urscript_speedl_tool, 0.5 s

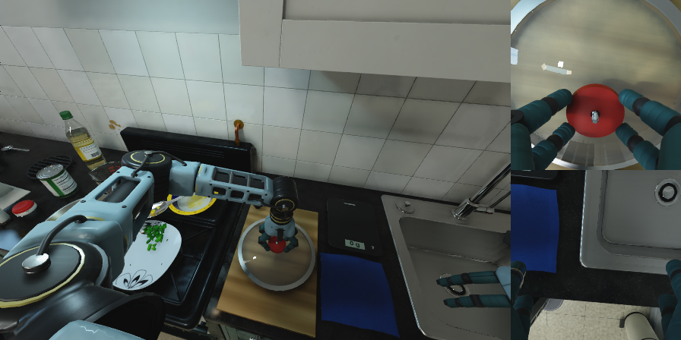R 460 468 147, 2 98 17, 99 1 -14, 112, tips 18 -71 128, 19 71 128, -19 71 129, -19 -71 128. L 67 597 341, 0 100 0, 100 0 -8, 42, tips 19 28 130, 19 -30 131, -19 -29 131, -19 28 131. Base. Head 33 41. Camera 661, 0 66 75, 100 0 0

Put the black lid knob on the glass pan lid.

speedl(in_tool([0.000, 0.000, 0.000, 0.00, 0.00, 0.00]), a=5) # right
rq_move(0) # right
set_thumb([0.000, 0.000, 0.000]) # right
set_index([0.000, 0.000, 0.000]) # right
set_middle([0.000, 0.000, 0.000]) # right
set_ring([0.000, 0.000, 0.000]) # right
speedl(in_tool([0.000, 0.000, -0.004, 0.00, 0.00, 0.00]), a=5) # left
rq_move(125) # left
set_thumb([-0.002, 0.012, 0.000]) # left
set_index([0.000, -0.011, 0.000]) # left
set_middle([0.000, -0.014, 0.000]) # left
set_ring([0.000, 0.014, 0.000]) # left
set_base([0.000, 0.000, 0.000])
set_head([0.00, 0.00])
